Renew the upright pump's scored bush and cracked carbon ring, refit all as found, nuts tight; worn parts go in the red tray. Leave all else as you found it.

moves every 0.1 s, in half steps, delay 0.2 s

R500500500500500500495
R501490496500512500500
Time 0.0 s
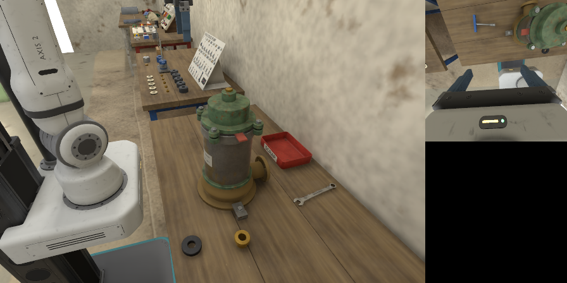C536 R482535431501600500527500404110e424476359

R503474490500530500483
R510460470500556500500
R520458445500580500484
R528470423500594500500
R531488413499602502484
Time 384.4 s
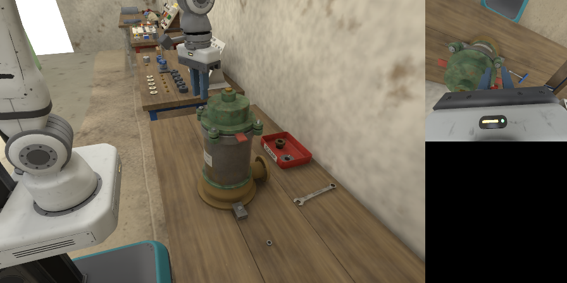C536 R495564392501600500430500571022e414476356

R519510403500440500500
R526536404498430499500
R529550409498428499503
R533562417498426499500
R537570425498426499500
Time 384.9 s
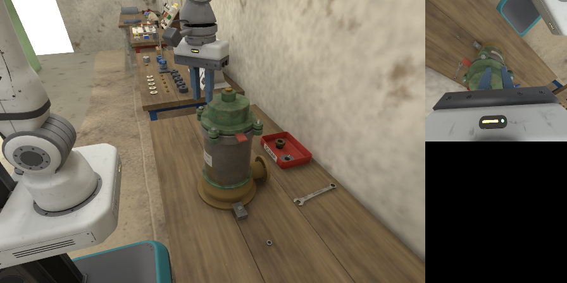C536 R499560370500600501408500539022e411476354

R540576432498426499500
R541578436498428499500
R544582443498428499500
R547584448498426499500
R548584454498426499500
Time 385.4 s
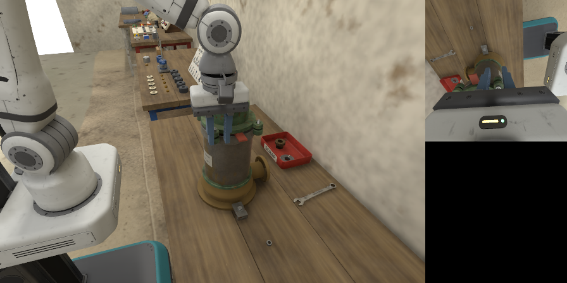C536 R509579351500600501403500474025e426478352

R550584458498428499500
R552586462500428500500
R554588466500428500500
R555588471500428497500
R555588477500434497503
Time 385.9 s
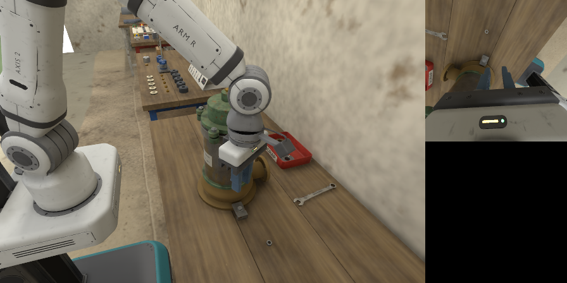C536 R522601339499600500439500420025e449486347

R556588483500460497500
R555588484500486500500
R546580490500498500500
R534568496
R518550499
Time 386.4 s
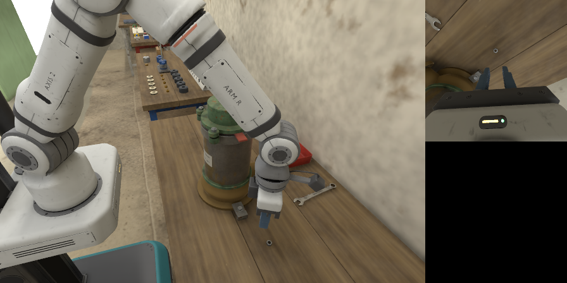C536 R536624333500600500479500402028e471501342

R506534499
R500516500
hold
hold
hold
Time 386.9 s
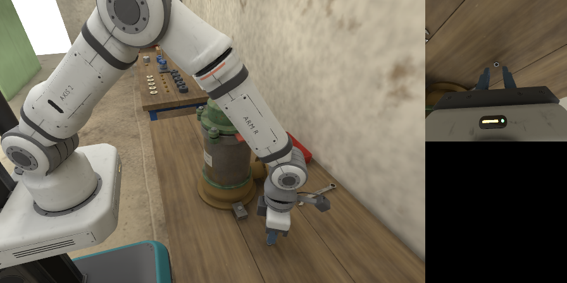C536 R541637332500600500479500402028e480509341

hold
R501514498500500500497
R501530498
R501538498
R500534500
R498528499
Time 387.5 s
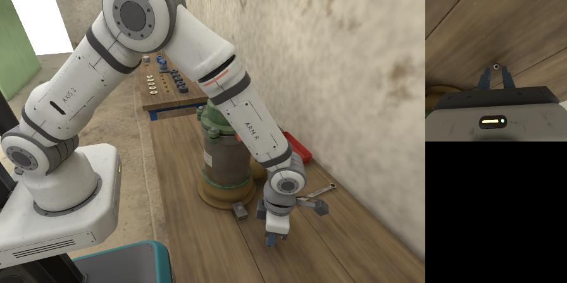C536 R541641332500600500479500402025e481511341

R500520500
R500512500
hold
hold
R500498500500500500475
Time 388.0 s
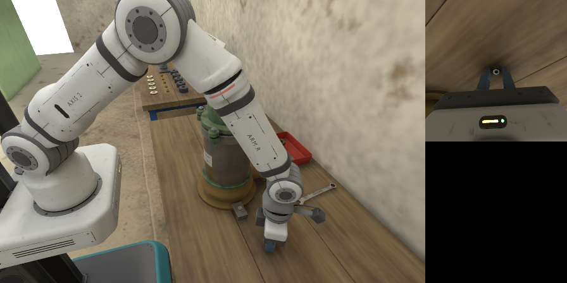C536 R541646332500600500479500402025e484515340

hold
hold
hold
hold
hold
hold
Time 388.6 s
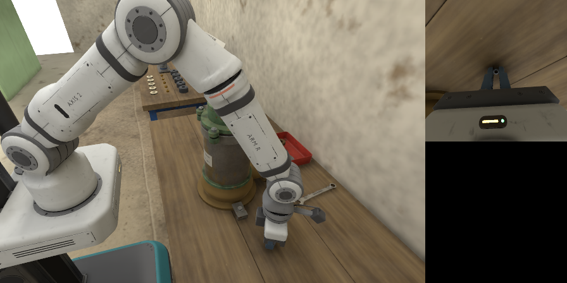C536 R541646332500600500479500402012e484515340

hold
R500480500500490500500
R499456502500474500500
R499426504500442500500
R498408509500414500500
R499398514500396500500
R496394522500390500500
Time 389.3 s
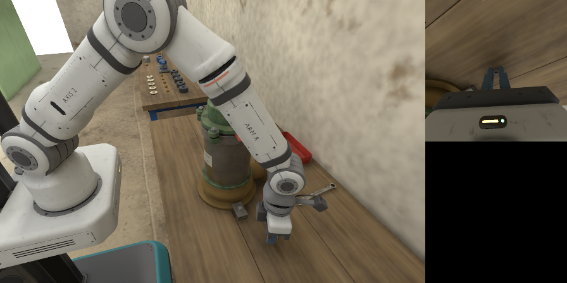C536 R541638333500600500500500400012e480510341

R495394529501388498500
R494396534501388498500
R492400540500388500500
R493402545500388500500
R492404550500388500500
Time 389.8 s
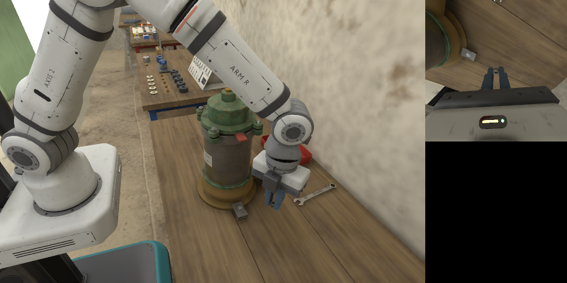C536 R540611339500600500583500444012e466496346

R491404554500388500500
R489408560500388500500
R489412564500388500500
R488416569503388500500
R487422573502388501500
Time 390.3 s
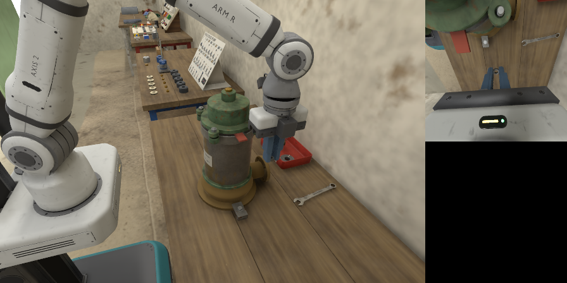C536 R538585352500600499591500541012e453488352

R487436573500398500500
R488454569500410500500
R491486551503432500500
R494512531502454501500
R497528513500476500500
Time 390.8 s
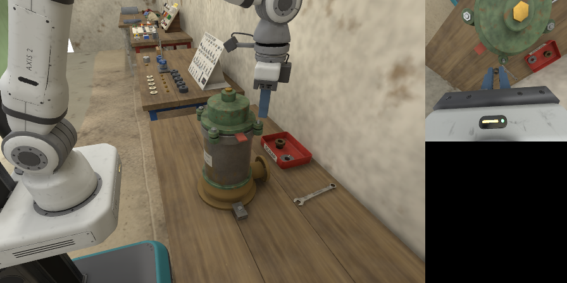C536 R534567371500600499521501598012e445484358

R499528504
R500518500
hold
hold
R498500499
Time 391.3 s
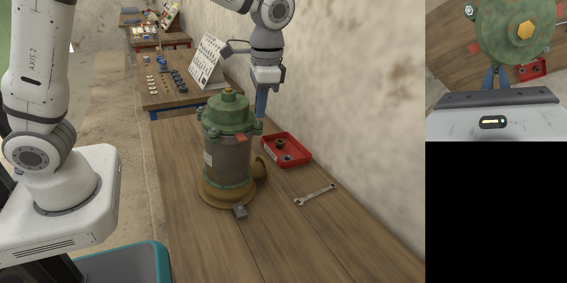C536 R533572375500600500499500600012e446485360

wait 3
R499508502
R499514502
R500518500
R500516500500508500500
R499510502502550501500
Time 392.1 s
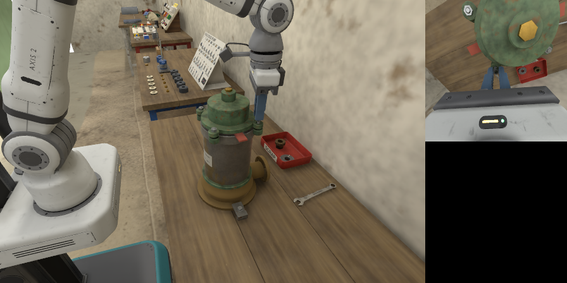C536 R533573375500600500499500600012e446485360

R499506502500596500500
R500506503502620501500
R499506502502624501500
R500506500499626502500
R500506500499626502500
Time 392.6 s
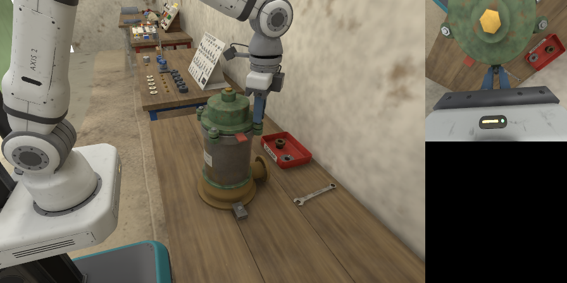C536 R533575375500600500552500585012e447485360

R500506500500626503500
R500506500500626503500
R500506500500626503500
R498506499499626502500
R498506499499626502500
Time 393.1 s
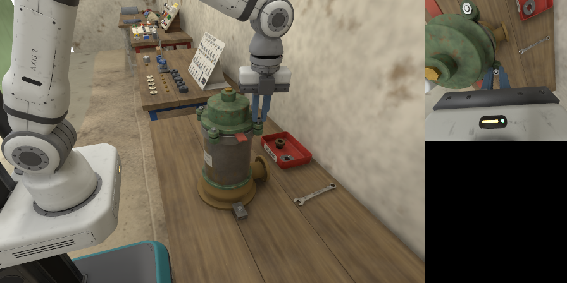C536 R534575375500600500599500490012e447485360

R498504499500624503500
R498504499500626503500
R498504499500626503500
R496504499500626503500
R496502499500626503500
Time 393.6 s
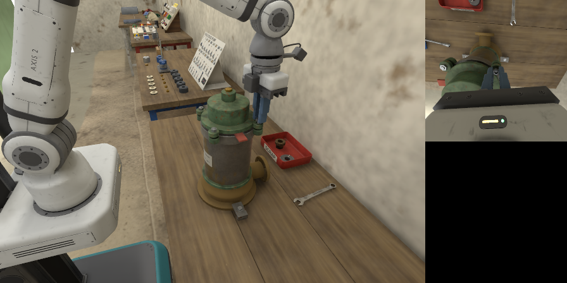C536 R534575375501600500534500406012e447485360

R496502499500626503500
R496502499500626503500
R496502502500626503500
R496500502500626503500
R496500502500624503500
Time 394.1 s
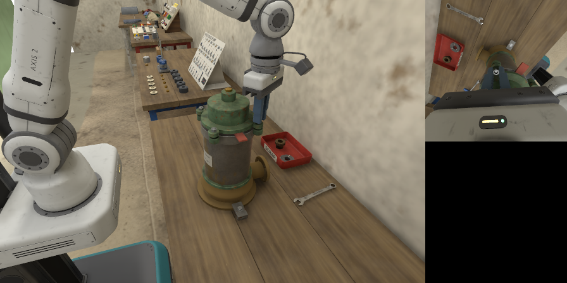C536 R534575374501600500430500429012e447485359

R496500502500624503500
R496500502500626503500
R498500503499626502500
R498500503499626502500
R498500503502618501510
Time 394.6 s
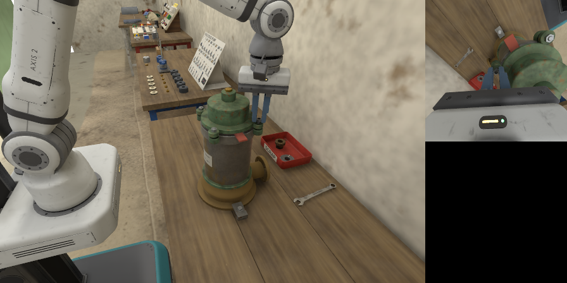C536 R533575374500600500405500532012e447485359

R498500503502576501500
R499500502500530500500
R499500502500506500500
hold
hold
